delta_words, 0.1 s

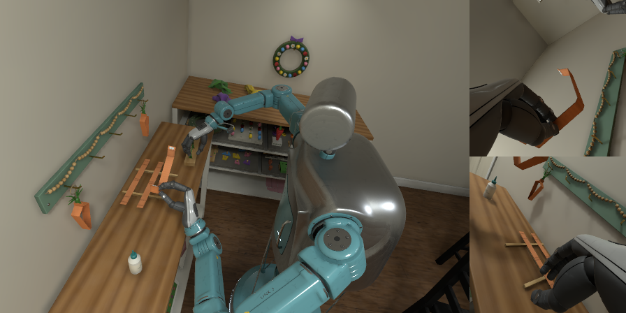R -80 699 879, -14 97 -17, -86 -21 -47, 27, tips 15 26 124, 21 67 125, 4 68 125. L -140 590 544, -96 -16 24, -27 78 -57, 0, tips 14 -42 123, 20 -52 124, 3 -51 125. Base. Camera 825, 9 62 78, 99 -14 0

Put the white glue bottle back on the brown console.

R left 10 up 3 away 45 tipaway 2 cw 14 tipright 5 open 1t500499500i500500500m500500500 L left 7 down 20 away 17 tipnear 7 ccw 8t503467482i499524486m502515491 B500500500
